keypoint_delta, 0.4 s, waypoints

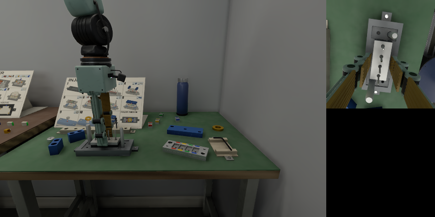R -207 249 518, 0 100 0, 0 0 -100, 46. Base. Camera 1089, 0 28 96, 100 1 0

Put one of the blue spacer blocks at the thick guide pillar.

R493444500499500495500500504 B500500500
